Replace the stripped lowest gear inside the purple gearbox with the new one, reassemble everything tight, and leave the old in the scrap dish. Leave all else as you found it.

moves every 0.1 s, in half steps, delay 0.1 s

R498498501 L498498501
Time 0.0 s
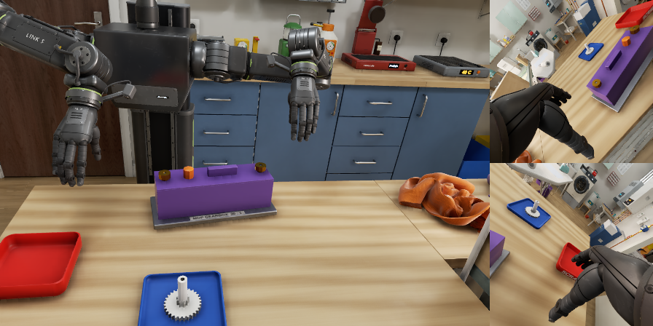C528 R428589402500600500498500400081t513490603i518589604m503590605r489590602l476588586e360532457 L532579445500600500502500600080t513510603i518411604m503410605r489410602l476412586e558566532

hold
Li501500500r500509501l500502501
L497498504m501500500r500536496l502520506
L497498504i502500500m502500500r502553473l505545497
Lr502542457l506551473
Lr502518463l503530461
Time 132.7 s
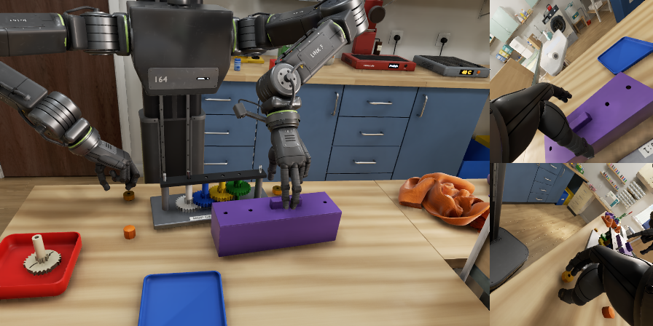C528 R434611422500600500595500531032t512517604i520561605m506561605r492534556l482533550e351540442 L522591397500600500472500596080t513510603i520411604m506410605r492466555l482467550e557519476

hold
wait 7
L499514503
L499530503
L499548503498502501500
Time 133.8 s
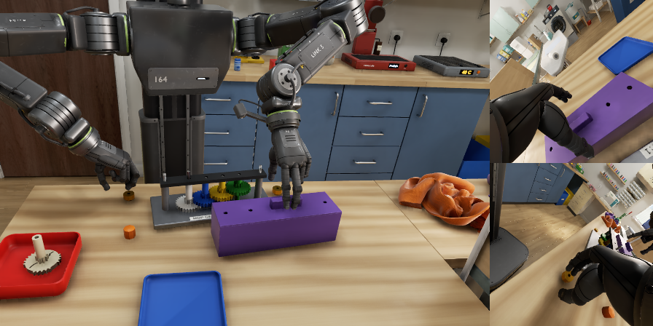C528 R434611422500600500595500531032t512517604i520561605m506561605r492534556l482533550e351540442 L522592397500600500472500596080t513510603i520411604m506410605r492466555l482467550e558519476

L499558503t500492502i500506501m500503500
L501554502t500486502i500511501m500508500
L502544503500500500500t500486501i500514501m500511500e495522487
L500528504t500498500i500504500m500511500
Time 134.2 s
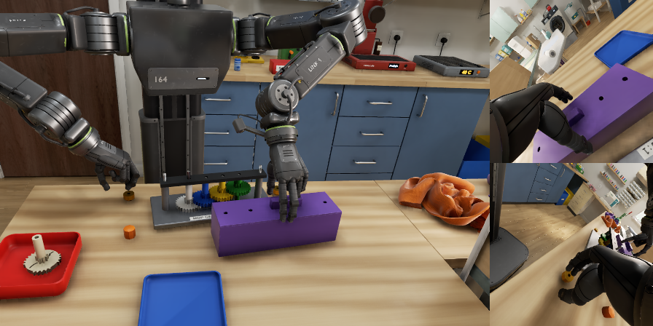C528 R434611422500600500595500531032t512517604i520561605m506561605r492534556l482533550e351540442 L522600397500600500472500596075t513504605i520417605m506414605r492466555l482467550e558524474

Lt500495501i500503501m499500500
Lt500485501i500508501m500504500r500500498l500500499
Lt501473500i499512501m500508500r500500498l500500498
Lt501472500i499513501m500510500r500500498
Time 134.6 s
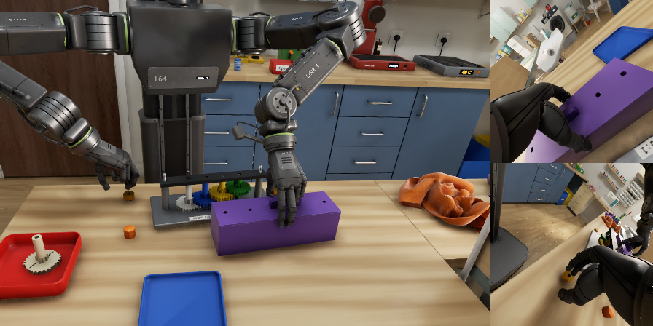C528 R434611422500600500595500531032t512517604i520561605m506561605r492534556l482533550e351539442 L521603397500600500472501596071t513503604i520419605m505418605r492466554l482467549e557525473

L503502501i499513501r500500498l501500498
L503484501r500500498l501500498
L503458501r500500498
L500420504r500500498l500500498
L492388509e500440525
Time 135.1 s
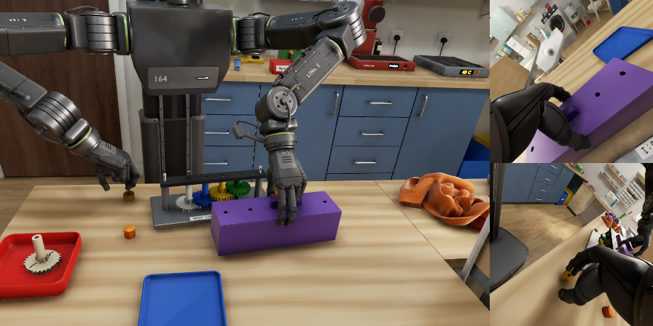C528 R434611422500600501595500531032t512517604i520561605m506561605r492534556l482533550e351539441 L522602397500600500472500596070t513501605i520419605m505418605r492466551l483467547e557524474

L472378523m500511500r500500498l500500498e493432525
L449384536e486434520
L426404551e480440514
L408424561500498500500i499514502r499499498l500499499e471446505
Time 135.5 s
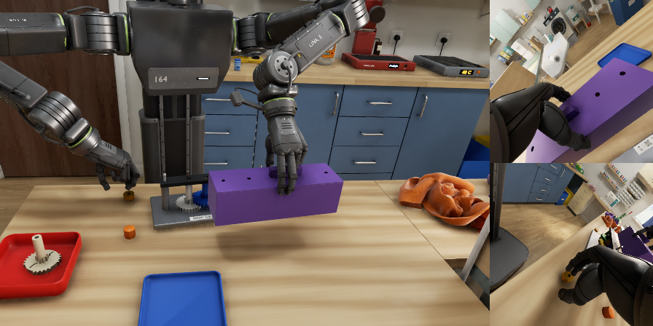C528 R434611422500600500595500531032t512517604i520561605m506561605r492534556l482533550e351539442 L518584399500600499472501596070t513501605i520418605m506418605r492466549l482467544e557514478

L397442570e462448498
L393452572e456454491
L393462572e451458486
L400474568e449466483
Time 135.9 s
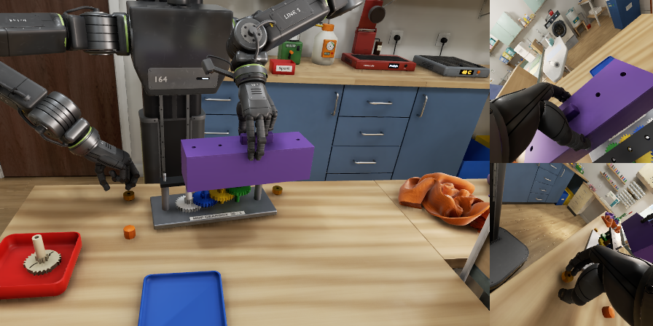C528 R434611422500600501595500531032t512517604i520561605m506561605r492534556l482533550e351539442 L503573409500600499471501596070t513501605i520418605m506418605r491465547l482466543e552506479

L427496550503498501500e460482481
L458516531e473498481
L483520514e488506486
Le496506493
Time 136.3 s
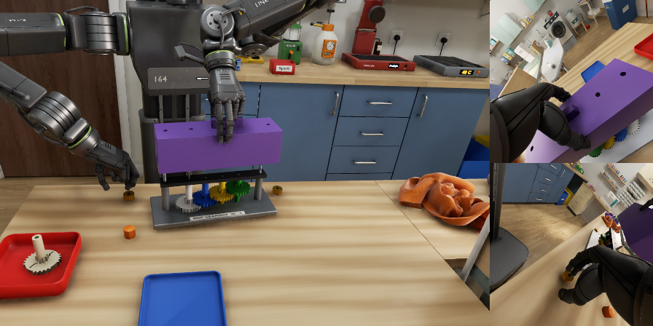C528 R434611422500600500595500531032t512517604i520561605m506561605r492534556l482533550e351539442 L489571418500600500470500596070t513501605i520418605m506418605r491465547l482466543e545501476

hold
hold
L500498504
hold
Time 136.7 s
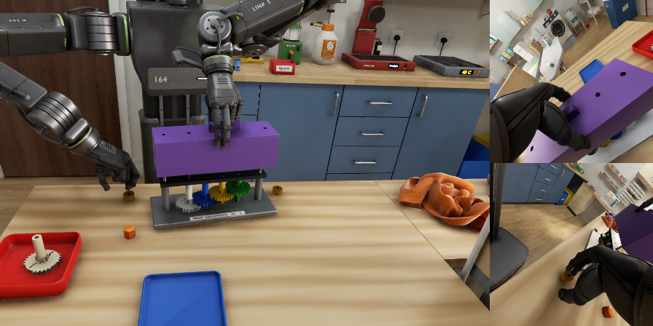C528 R434611422500600500595500531032t512517604i520561605m506561605r492534556l482533550e351540442 L489573418500600500470500595070t513501605i520418605m506418605r491465547l482466543e545502475

hold
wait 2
L502514503497502502500
L502532503
L502556503497500502500
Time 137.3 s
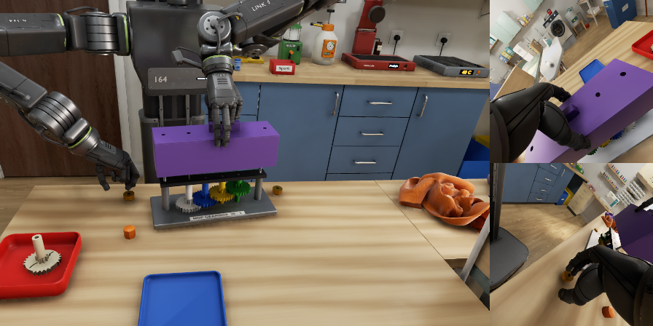C528 R434611422500600500595500531032t512517604i520561605m506561605r492534556l482533550e351540442 L489574418500600500470500596070t513501605i520418605m506418605r491465547l482466543e545502475

L502572503e496536472
L500582504498500501500e494542469
L500580504e492542470
L500566504e492538474
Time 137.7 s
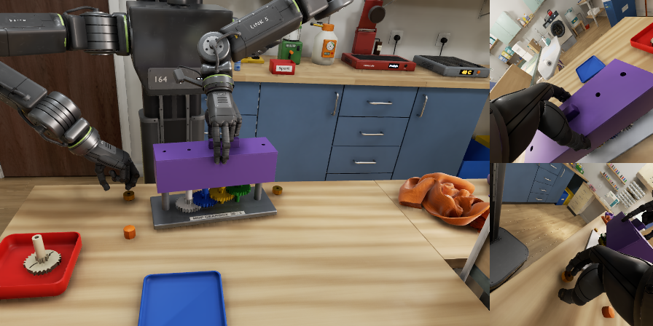C528 R434611422500600500595500531032t512517604i520561605m506561605r492534556l482533550e351539442 L489584418499600499471501596070t513501605i520418605m506418605r491465547l482466543e544508471

L502548503
L502532503
L502520503
hold
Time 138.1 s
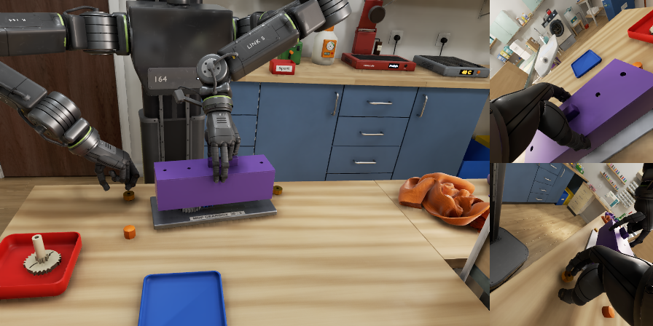C528 R434611422500600500595500531032t512517604i520561605m506561605r492534556l482533550e351539442 L489594418499600498471501596070t513501605i520418605m506418605r491465547l482466543e544513468

hold
L501500502
hold
hold
hold
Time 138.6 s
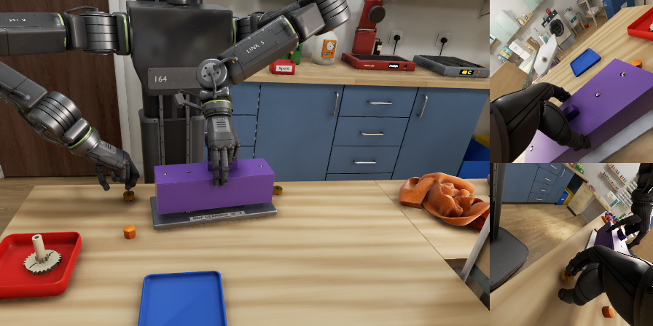C528 R434611422500600500595500531032t512517604i520561605m506561605r492534556l482533550e351539442 L489596418499600498471501596070t513501605i520418605m506418605r491465547l482466543e544514467

L502508503
L501520502t502481501i499511501m500508500r500499500
L501522502t500494501i500504501m500503500
L501516502t500501500i500499500m500499500r500501500
Li500498500m500498500r500501500
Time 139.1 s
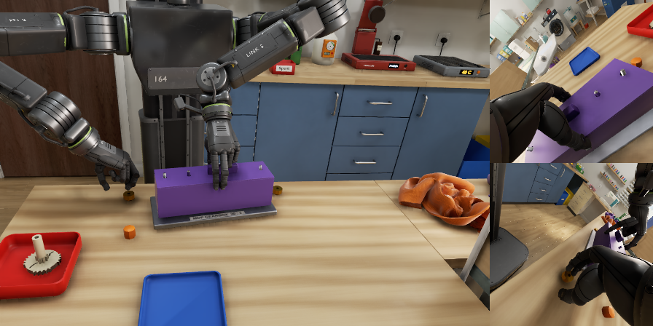C528 R434611422500600500595500531032t512517604i520561605m506561605r492534556l482533550e351539442 L489598418499600498471501596071t513502605i520418605m506418605r491464547l482466543e543516466

Lt500501500i500498500m500498500
Lt500501500i500498500m500497500
Lt500506499i500496499m500495500r500500501l500500501
Lt500506499i500496499r500502502l500500502
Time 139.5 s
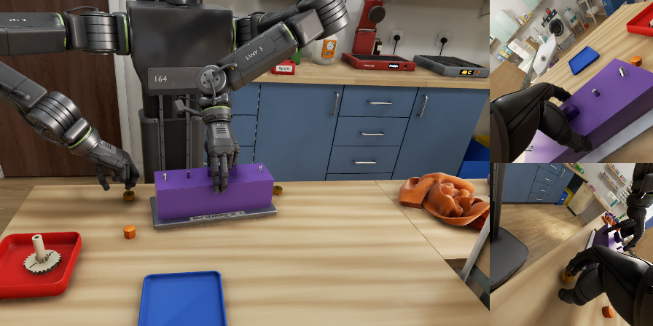C528 R434611422500600500595500531032t512517604i520561605m506561605r492534556l482533550e351539442 L489599418499600498471501596077t513504604i520414605m506415605r491465548l482466543e543517466

Lr500501505l500501502
Lr500500504l500501505
Lr500500503
R508498502 L503488505r500500503
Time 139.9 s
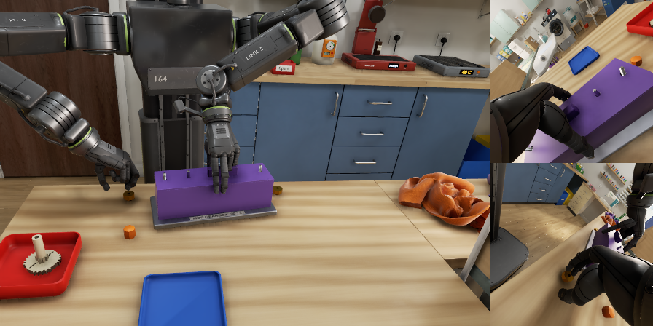C528 R434611422500600500595500531032t512517604i520561605m506561605r492534556l482533550e351539442 L489599418499600498471501596080t513510603i520410604m506411605r492467552l482467546e543517466

R522498502 L508470507500498500500r500500503
R531498503 L528458517500488500500t500495501i500506501m500505500r500499503l501500501e515472523
R534498504497498499500 L560460533500474500500t500489501i500511501m500511500r500499501e533468539
R530498504 L589472548500462500500t500489501i500513501m500511500e548474549
